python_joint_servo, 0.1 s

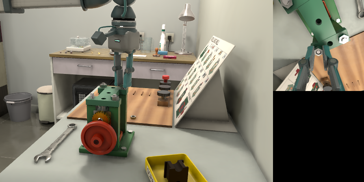R joints -7 94 152 152 0 -94 124, 805 97 166, 0 0 -100, -90 44 0, 16. Torso joints 653. Base. Camera 931 -569 336, -13 95 -28, 99 14 3
arm.servo_j([-0.127, 1.638, 0.152, 0.152, 0.001, -1.640, 2.157])
arm.gripper.move(0.016)
torso.move(0.653)
base.move(0.000, 0.000, 0.000)

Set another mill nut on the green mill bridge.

arm.servo_j([-0.127, 1.638, 0.152, 0.152, 0.002, -1.640, 2.711])
arm.gripper.move(0.000)
